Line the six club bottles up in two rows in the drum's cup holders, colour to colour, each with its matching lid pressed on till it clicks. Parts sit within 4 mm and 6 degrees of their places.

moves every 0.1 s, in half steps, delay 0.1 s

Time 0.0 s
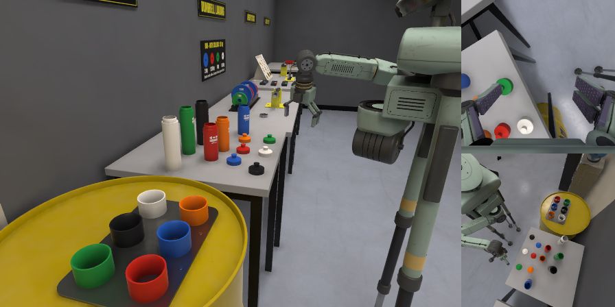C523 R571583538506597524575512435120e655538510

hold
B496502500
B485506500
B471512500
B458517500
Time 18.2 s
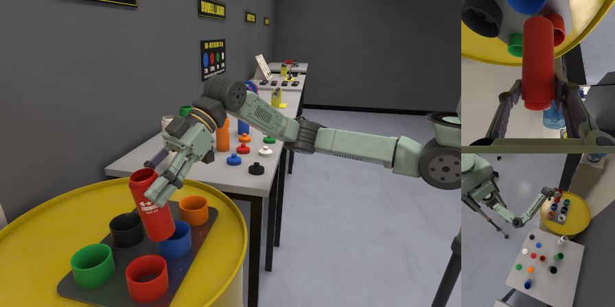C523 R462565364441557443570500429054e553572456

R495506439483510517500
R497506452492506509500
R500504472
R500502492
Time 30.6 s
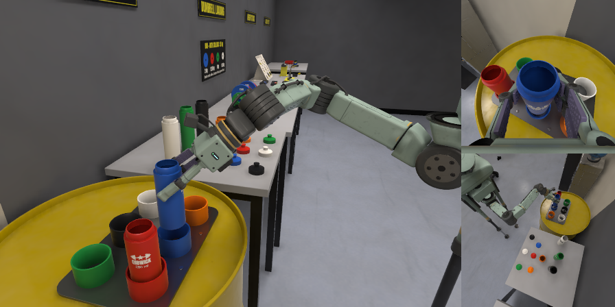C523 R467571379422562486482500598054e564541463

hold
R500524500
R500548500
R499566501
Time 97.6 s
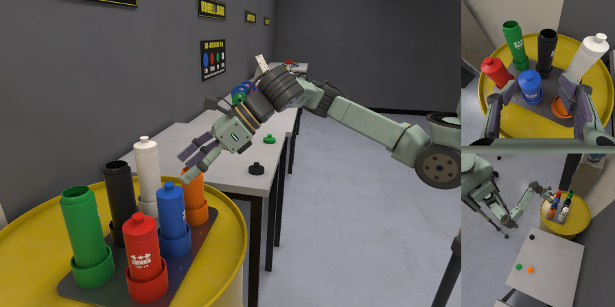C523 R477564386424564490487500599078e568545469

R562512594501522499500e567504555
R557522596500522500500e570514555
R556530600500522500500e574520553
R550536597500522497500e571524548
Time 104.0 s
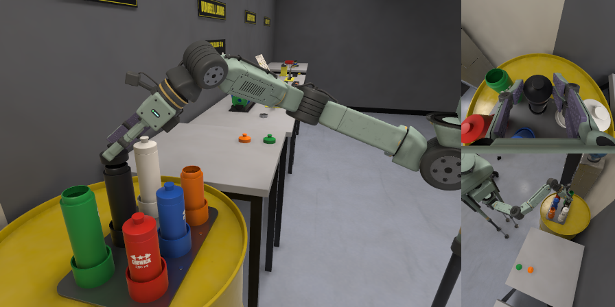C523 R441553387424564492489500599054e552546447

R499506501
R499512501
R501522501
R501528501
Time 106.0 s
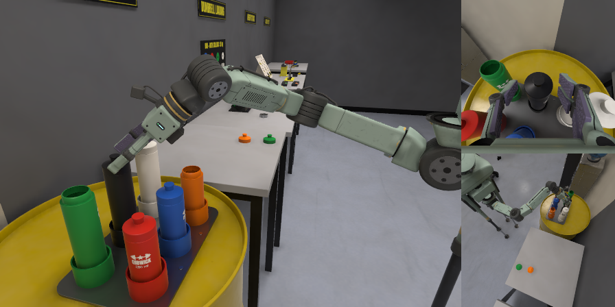C523 R442559387424564491489500599074e553548450

R594492522501510499500
R594496542500512497500e550484563
R588500562500512497500e559488569
R577506579500512497500e563498570
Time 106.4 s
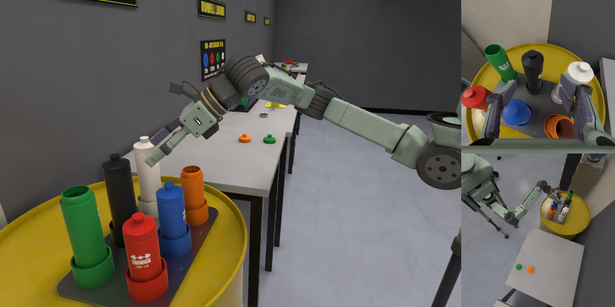C523 R460557392423564496495500600078e561546461

R566510587500512497500e564506566
R556512597500512497500
R549514601499512499500
R542516606499514499500
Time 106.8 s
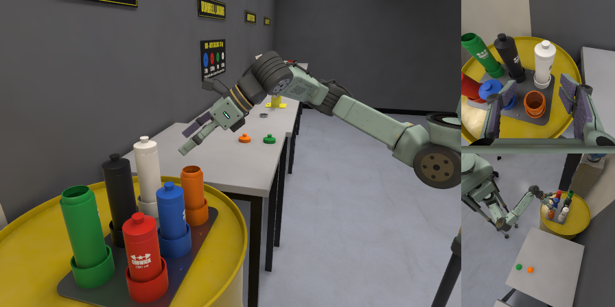C523 R476559412424564503504500600078e574547476

R539516606501514499500
R536516606501512499500e571516545
R536514606500512497500
R536514603500512497500
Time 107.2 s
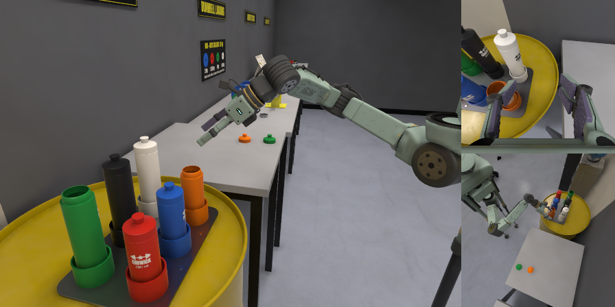C523 R483562432424564510513500599078e589552487

R535514604500514500500
R535516604500514500500
R538516604500512500500e568520522
R535516602501512499500
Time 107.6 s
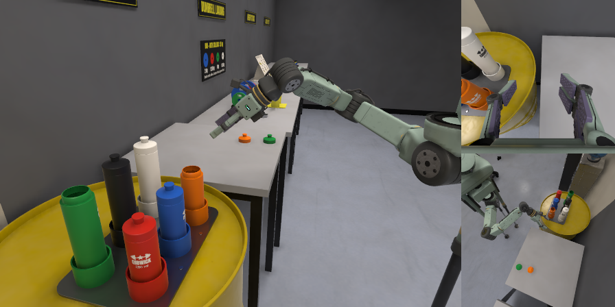C523 R491565457426565517523500597078e604558494

R535516604501512499500
R535518604499514499500
R535518604500514500500
R535522604500512500500e555524507
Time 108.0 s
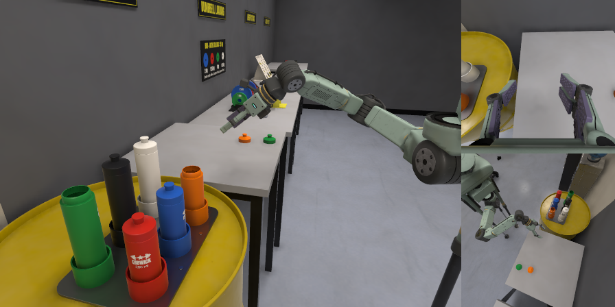C523 R499569479428565524532500595078e618563498

R532524604500512500500e552518504
R531526603500512500500
R529528602501512499500
R528530600501514499500
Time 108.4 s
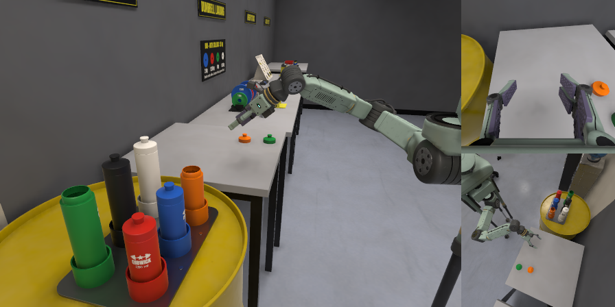C523 R506574501430565530540500592078e629568499

R529532602500514500500
R529534602500512500500
R526536599500512500500e523518497
R525538600500514500500
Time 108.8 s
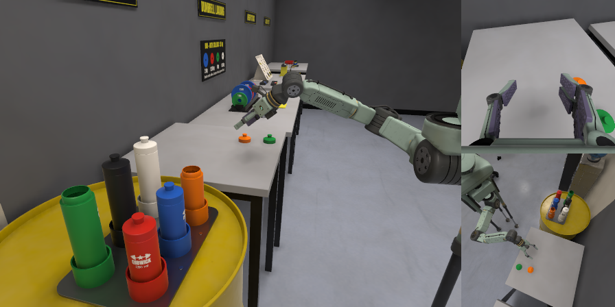C523 R511581522434566536548500588078e635574499

R525540600500514500500
R523542599500512500500
R521540593501512499500
R518530571
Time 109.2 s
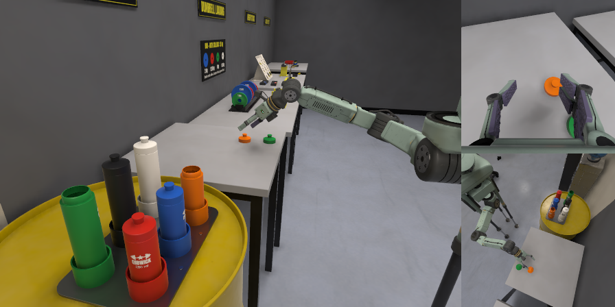C523 R516590544437566541555500583078e638578498

R512520548501504501500
R506510525
R501502507500502500500
hold
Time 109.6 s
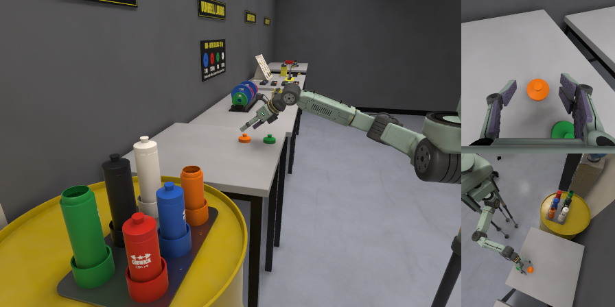C523 R519594553438566543558500582078e638581498

hold
hold
hold
R493514504
R487532510
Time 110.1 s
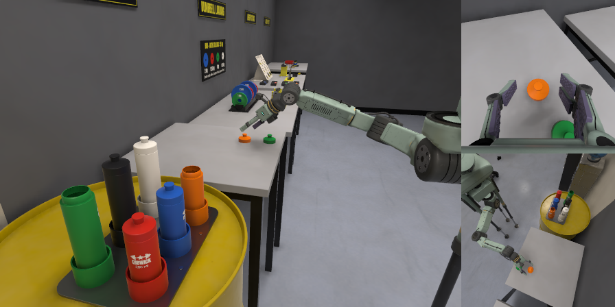C523 R518594553439566544558500581078e638580498

R486544511
R490544507e496518499
R494536503e501512499
R499524504500500500461
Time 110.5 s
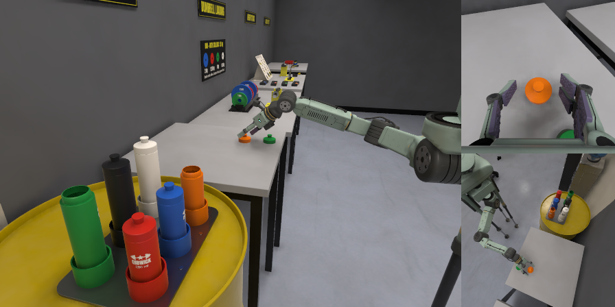C523 R516603554439566543558500581078e635584498

R500512503
R500508500
hold
hold
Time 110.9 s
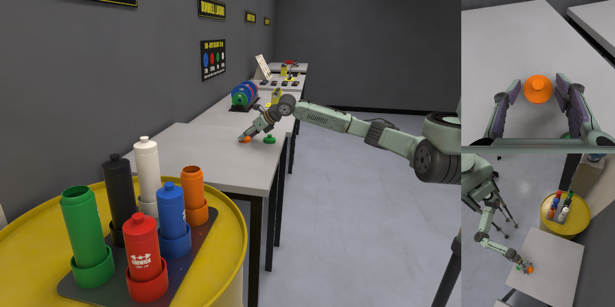C523 R516605555439566543558500582063e636585498

hold
R497484483
R491468463
R485452441500494500500
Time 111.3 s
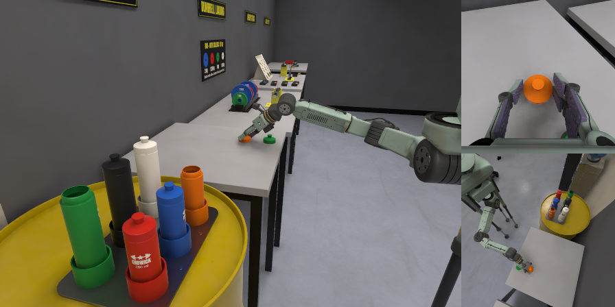C523 R515603552439566543558500581054e636585498

R482444424500490500500
R478442414500488500500
R475444408500486500500
R475450405500486500500e489472503
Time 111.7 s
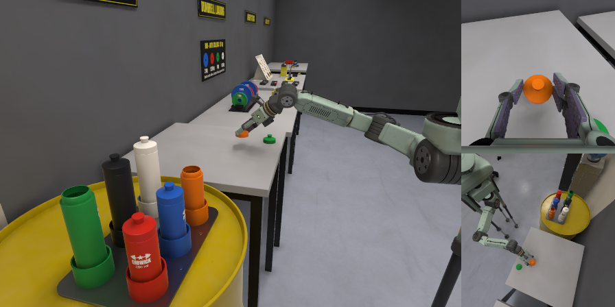C523 R511591536436566540552500585054e635581498

R475454403500486500500e486468503
R472458403500486500500
R472462400499486499500
R472464400499486499500
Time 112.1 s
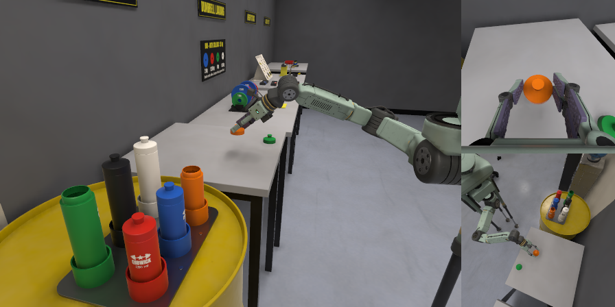C523 R506582515432566533544499590054e632575499

R474468401500486500500
R472470400499488501500
R471470396499486501500e460474497
R471472396500486500500e459468496
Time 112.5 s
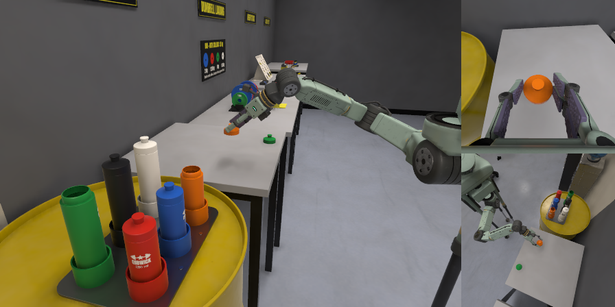C523 R500575494429566526535500594054e625570499

R472472400500486500500e453470493
R472472403500488500500e448472491
R471470398500488500500e446470489
R472472397500486500500e442470485
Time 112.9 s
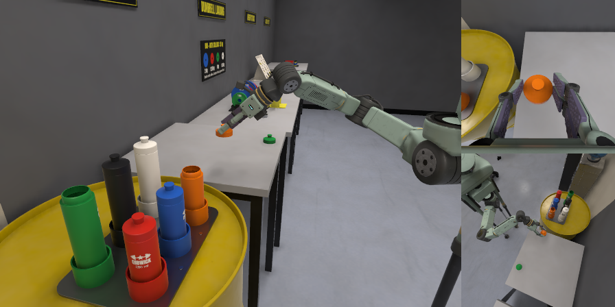C523 R494569472427566520526499597054e615563497

R474476398500486500500e442472482
R471480398500486500500e439474479
R471482396499486501500e438474475
R469486394499486501500
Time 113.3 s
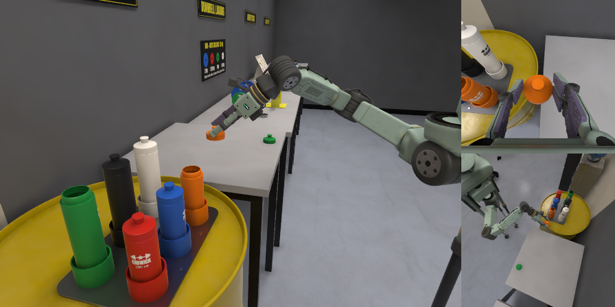C523 R489564453426566514518499598054e603557494

R471492396500488500500
R469498394500486500500
R472502397500486500500
R472508400499488501500e442488462
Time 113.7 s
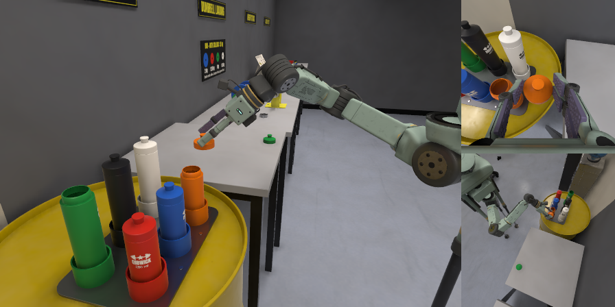C523 R482562427425566505507499600054e588553487

R474512404499488501500
R480514424
R487512448500494500500
R494506475
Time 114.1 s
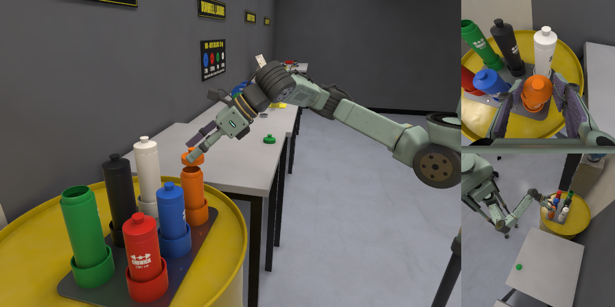C523 R477565409425566500500500600054e577551479

R497502494
hold
R500500500
hold
R500506500
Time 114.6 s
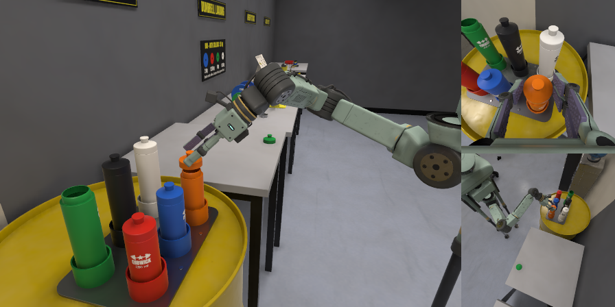C523 R477565407425566499499500600054e575551477

R499512501
R499522501
R500528500
R500532500
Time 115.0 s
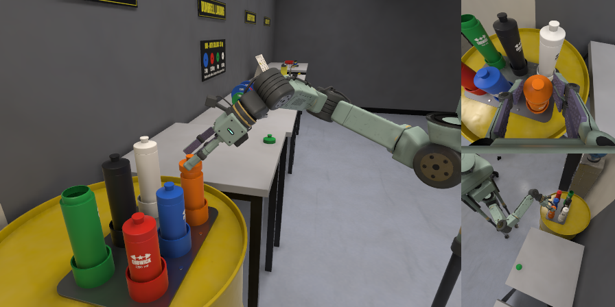C523 R476568407425566499499500600054e575552478

R500532500
R499530501
R497540500
R496540501
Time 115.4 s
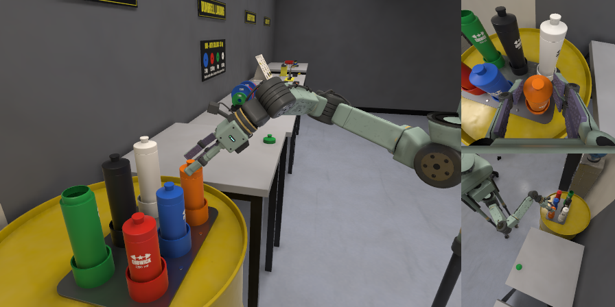C523 R477571407423564499499500600054e575555479

hold
hold
R497520500
R497506500501500490510e496484493
R499502501
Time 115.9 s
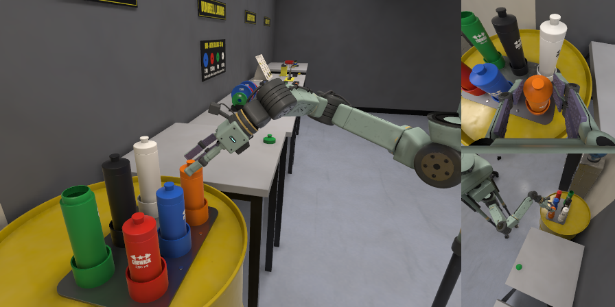C523 R477572407422563499499500600054e575556479

R500502500
hold
R503502500501500499513
R521502507500502500500
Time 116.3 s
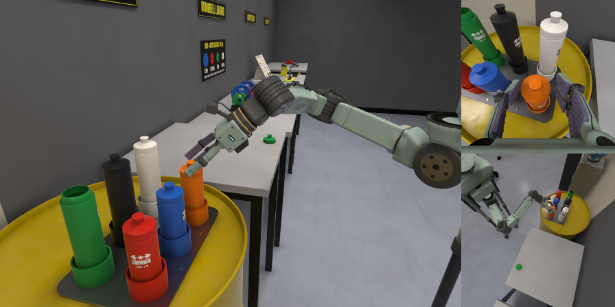C523 R477572407425566499499500600064e575554478

R543504517500504500500
R564506538500510500500
R575508557500516500500
R571510573500520500500
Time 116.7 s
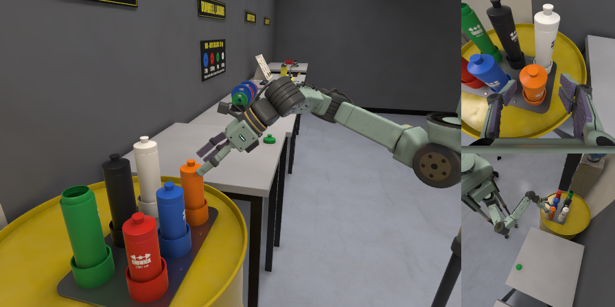C523 R483572410424566501501500600078e581554483

R564510586500520500500e580506542
R555510593500520500500e582510539
R552510599500522500500e584512535
R546510599500522500500
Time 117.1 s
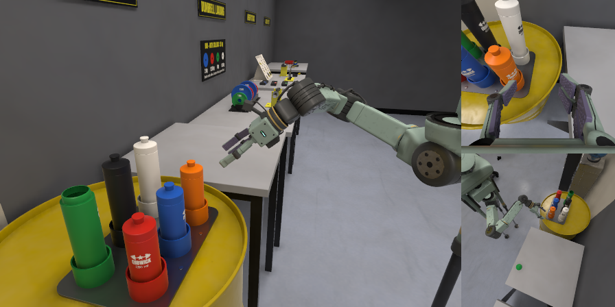C523 R499574429425565513517500599078e597557492

R543510604501522501500
R539510600501522501500
R538510602500522500500
R538510602501520499500
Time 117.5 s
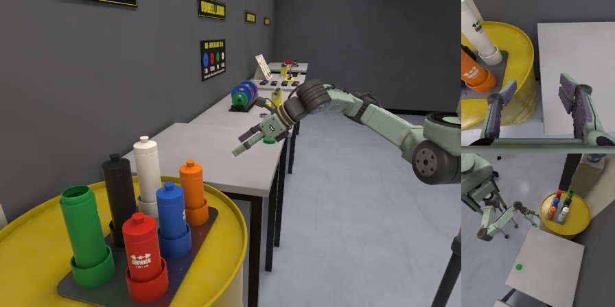C523 R507576448427564523530500595078e615561497

R539508603501522499500
R539508603501522501500
R539510600501522501500e569514501
R539512603501522501500e569512498
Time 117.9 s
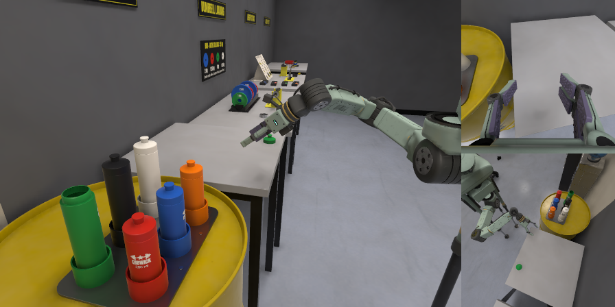C523 R516578472432564536546500589078e630566499

R538510602501522501500
R539512600500522500500
R539514603500522500500
R538516602501522501500
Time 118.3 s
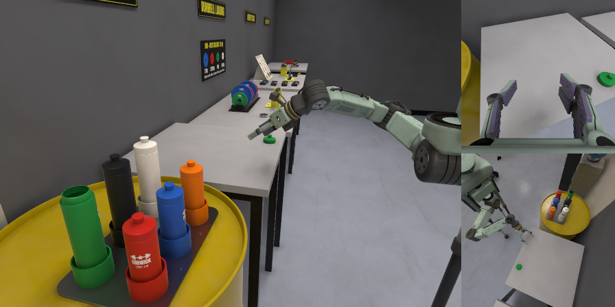C523 R523580491437563545558500581078e643569498

R538518599501522501500
R539520600503522500500
R539522600503520500500
R536524597501520501500
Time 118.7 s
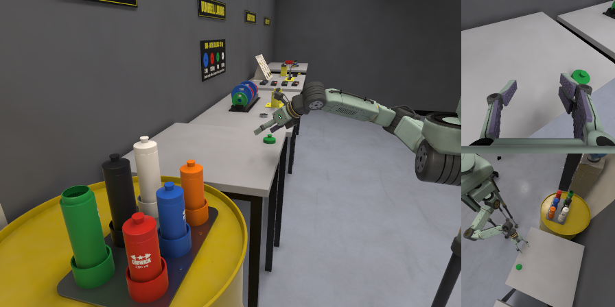C523 R533585516446562556572500570078e651573496

R539526600500522500500
R536526597501522501500
R535524590501520501500e513510496
R527522572503514500500e508502497
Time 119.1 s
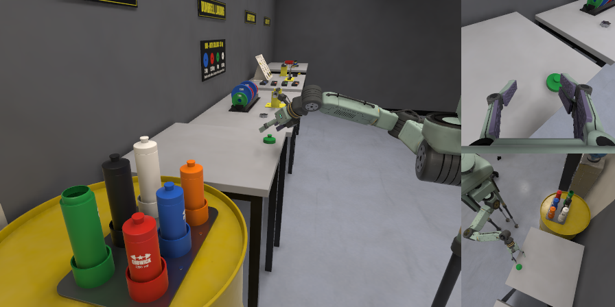C523 R540590536454562564581500558078e655577495

R517514548501508499500e504504499
R509508523e504504499
hold
R500500500
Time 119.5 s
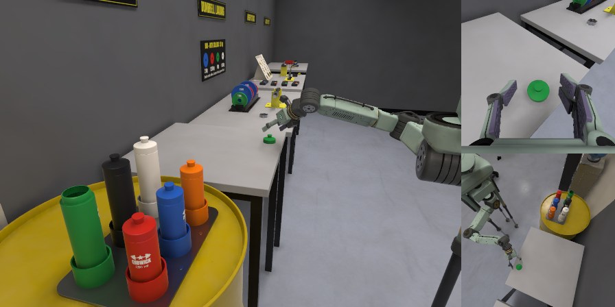C523 R545593548459562567585500552078e657578495

hold
R497502500
R494514506
R492530511
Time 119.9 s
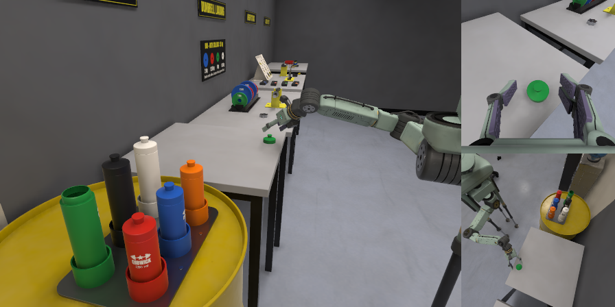C523 R545593548459562567585499552078e657578495

R492542514
R493544510
R497534506
R499526501500500500462
